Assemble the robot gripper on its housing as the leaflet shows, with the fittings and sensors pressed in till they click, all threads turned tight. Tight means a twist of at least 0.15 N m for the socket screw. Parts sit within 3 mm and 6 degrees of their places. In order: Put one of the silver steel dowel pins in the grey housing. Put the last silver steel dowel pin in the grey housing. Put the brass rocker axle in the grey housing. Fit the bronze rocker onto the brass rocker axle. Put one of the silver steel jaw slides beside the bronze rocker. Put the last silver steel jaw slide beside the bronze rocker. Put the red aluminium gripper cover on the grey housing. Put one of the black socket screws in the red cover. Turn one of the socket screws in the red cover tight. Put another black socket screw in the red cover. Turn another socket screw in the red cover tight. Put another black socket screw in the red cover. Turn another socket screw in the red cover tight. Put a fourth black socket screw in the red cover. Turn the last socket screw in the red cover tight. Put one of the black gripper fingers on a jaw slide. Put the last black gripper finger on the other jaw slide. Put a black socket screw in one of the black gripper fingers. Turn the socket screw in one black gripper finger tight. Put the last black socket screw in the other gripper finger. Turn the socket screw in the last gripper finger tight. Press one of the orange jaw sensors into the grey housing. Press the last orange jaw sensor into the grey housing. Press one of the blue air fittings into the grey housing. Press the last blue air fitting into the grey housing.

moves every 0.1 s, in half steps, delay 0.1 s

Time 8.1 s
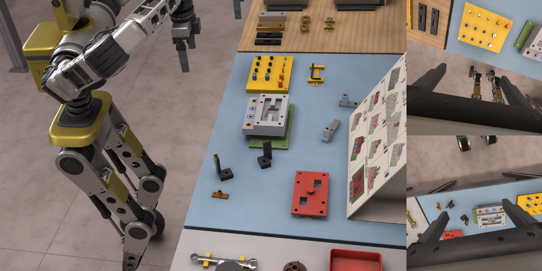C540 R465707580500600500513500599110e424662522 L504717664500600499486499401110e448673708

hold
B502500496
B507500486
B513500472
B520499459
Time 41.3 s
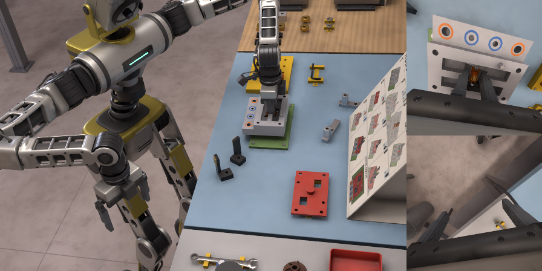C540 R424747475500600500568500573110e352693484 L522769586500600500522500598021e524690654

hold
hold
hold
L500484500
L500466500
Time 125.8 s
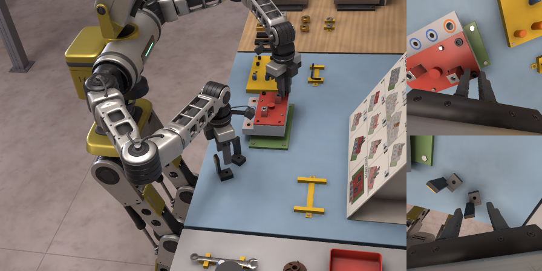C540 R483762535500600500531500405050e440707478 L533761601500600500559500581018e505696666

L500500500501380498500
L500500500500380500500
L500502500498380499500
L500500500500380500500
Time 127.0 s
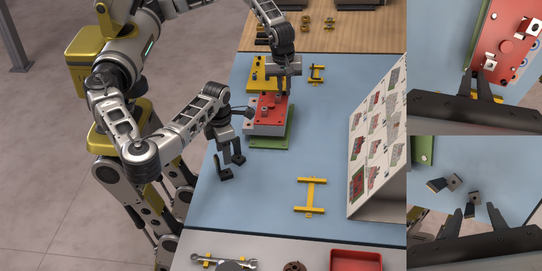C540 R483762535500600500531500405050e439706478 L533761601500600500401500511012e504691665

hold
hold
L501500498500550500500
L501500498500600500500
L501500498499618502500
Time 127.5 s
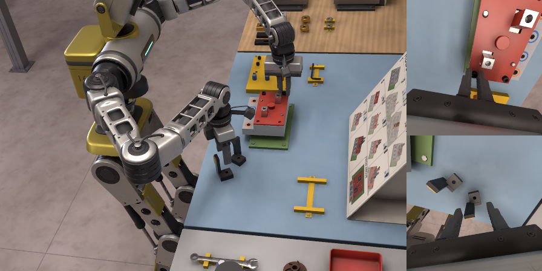C540 R483762535500600500531500405050e440706478 L533761601500600500411500546012e505692665

L500500500499620502500e501506503
L500500500500620500500
L500500500500620500500
L500500500500620500500
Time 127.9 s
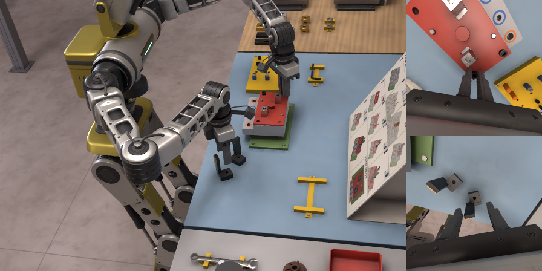C540 R483762535500600500531500405050e439706478 L533761601500600500480500598012e505694666

L500500500500620500500
L500500500502620501500
L500500500502620501500
L500500500500620500500e500500500
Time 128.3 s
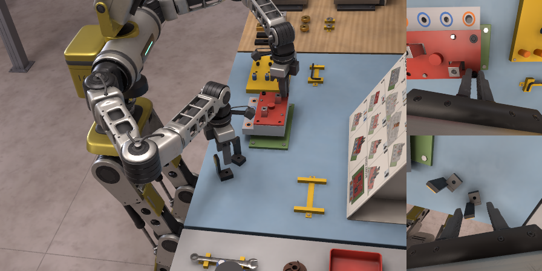C540 R483762535500600500531500405050e439706478 L533761601500600500564500577012e505696666

L500500500499620502500
L500500500502620501500
L500500500500620500500
L500500500500620500500
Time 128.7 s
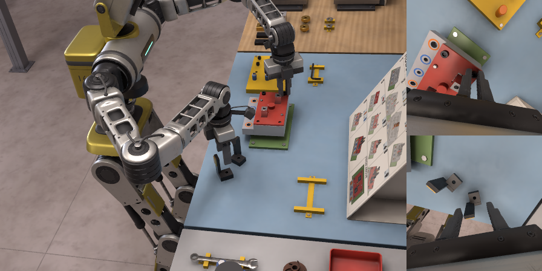C540 R483762535500600500531500405050e439706478 L533761601500600500600500499012e505697666

L500500500500620500500
L500500500502620501500
L502500501502620501500
L502500501499620502500e501500498
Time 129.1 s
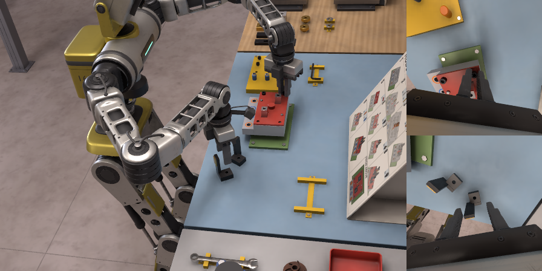C540 R483762535500600500531500405050e439706478 L533761601500600500562500421012e505698666

L502500501499620502500
L502500501500620500500
L502500501500620500500
L503500499500620500500
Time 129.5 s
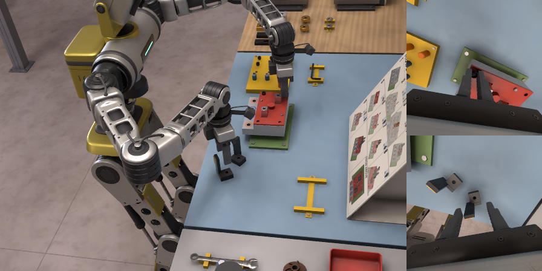C540 R483762535500600500531500405050e439706478 L533761601500600499477499403012e505699667

L503500499501616498500
L501500498501592498500
L501500498500564500510
L501500498500536500505
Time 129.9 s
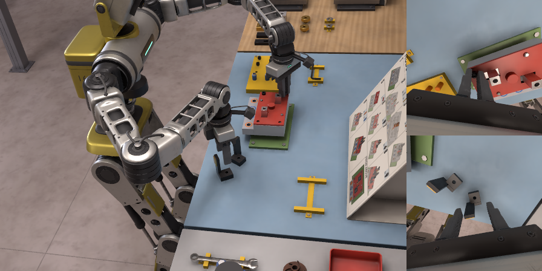C540 R483762535500600500531500405050e440706478 L533761601500600500421500439020e505700667

L500500500
hold
L500500500500490500500
L500500500500450500500e501494498
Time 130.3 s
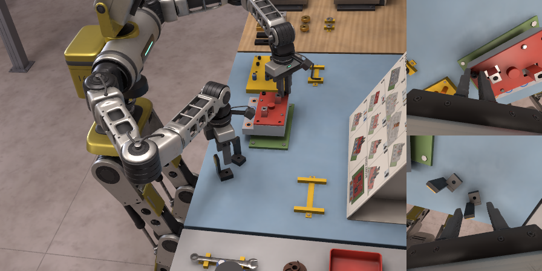C540 R483762535500600500531500405050e439706478 L533761601500600500419500442017e505700667

L500500500500406500500
L500500500500384500500
L500502500500380500500
L500500500500380500500e500488496
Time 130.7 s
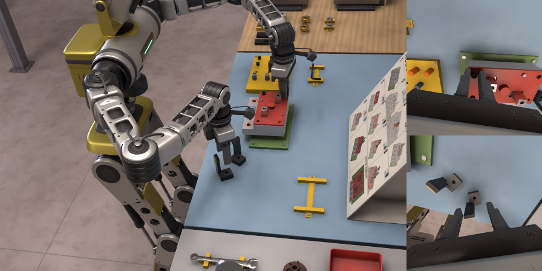C540 R483762535500600500531500405050e439705478 L533761601500600500483500401017e505699667

L500500500501380498500
L500498500501380498500
L500498500498380499500
L500500500498380499500
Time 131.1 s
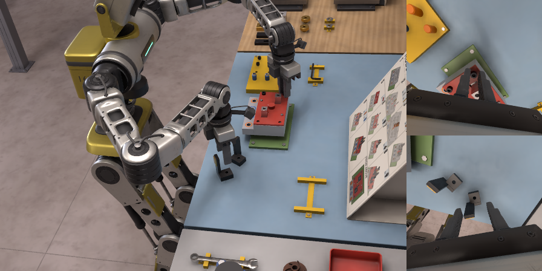C540 R483761535500600500531500405050e439706478 L533761601500600500566500425017e505697666

L500500500500380500500
L500500500500380500500
L500500500500380500500
L499500502498380499500
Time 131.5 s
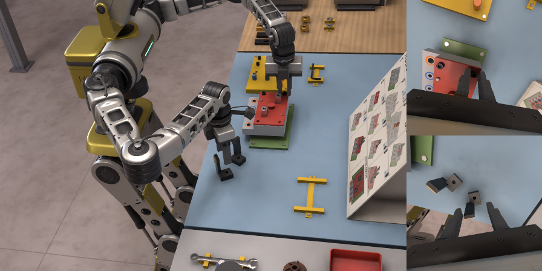C540 R483762535500600500531500405050e439706478 L533761601500600500600500505017e505697666

L500500500501380498500e498486499
L500500500501380498500
L501500498500380500500
L500500500498380499500
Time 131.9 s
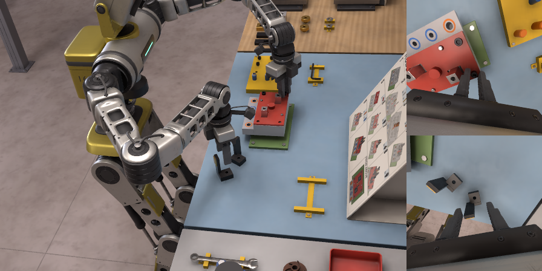C540 R483762535500600500531500405050e439706478 L533761601500600500559500581017e505695666

L500500500498380499500
L500500500500380500500
L500500500500380500500
L500500500501380498500
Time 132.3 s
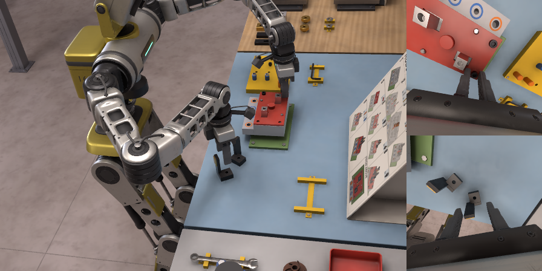C540 R483762535500600500531500405050e439706478 L533761601500600500474500597017e505694666

L500500500500380500500e499488497
L500500500500380500500
L500500500500384500500
L500500500500408500500
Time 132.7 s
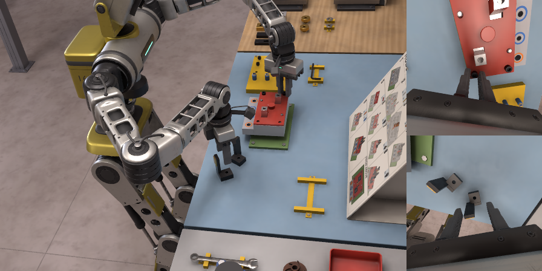C540 R483762535500600500531500405050e439706478 L533761601500600500409500541017e505692665

L500500500500436500483
L500500500500466500500
L501500498500488500500
hold
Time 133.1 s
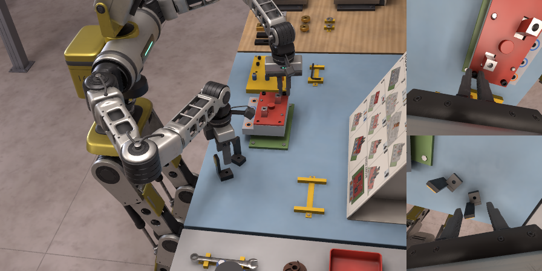C540 R483762535500600500531500405050e439706478 L533761601500600500401500511012e505692665

hold
hold
L501500498500550500500
L501500498500600500500
L501500498500620500500e499502502
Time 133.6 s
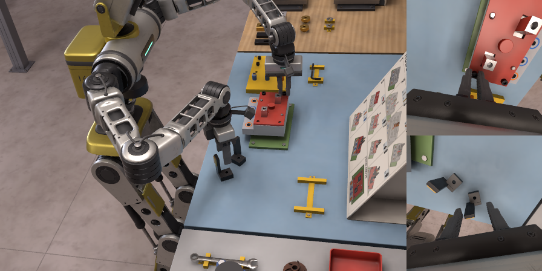C540 R483762535500600500531500405050e440706478 L533761601500600500406500535012e505693665

L501500498500622500500
L501500498500622500500
L500500500499620502500
L500500500499620502500
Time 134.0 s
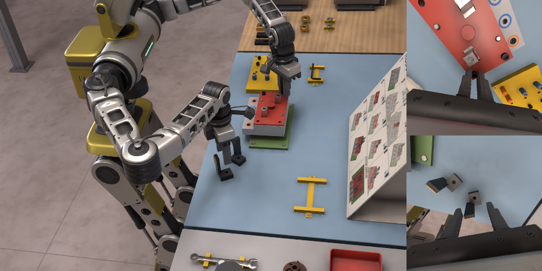C540 R483761535500600500531500405050e439706478 L533761601500600500469500595012e505694666

L500500500500620500500
L500500500500620500500
L500500500500620500500e501500498
L500500500500620500500
